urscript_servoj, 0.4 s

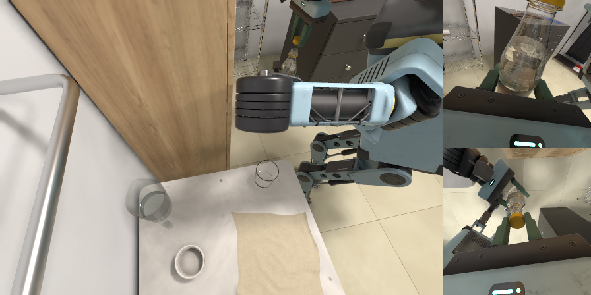R joints 133 0 -78 96 -72 100 -138, 364 76 356, 0 0 -100, 84 -55 0, 30. L joints -41 135 30 129 -120 -29 10, 363 66 203, 3 -97 -25, -100 -3 1, 59. Torso joints 410. Camera 218 721 750, 29 -40 -87, -83 -55 -2
servoj([2.3136, 0.0046, -1.3579, 1.6683, -1.2630, 1.7528, -2.4115]) # right
rq_move(185) # right
servoj([-0.7156, 2.3485, 0.5198, 2.2551, -2.0859, -0.5108, 0.1726]) # left
rq_move(117) # left
set_torso([0.410])

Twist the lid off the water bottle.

servoj([2.3200, 0.0028, -1.3518, 1.6620, -1.2572, 1.7602, -2.4135]) # right
rq_move(203) # right
servoj([-0.5824, 2.2480, 0.2825, 2.2781, -2.2681, -0.6227, 0.2173]) # left
rq_move(125) # left
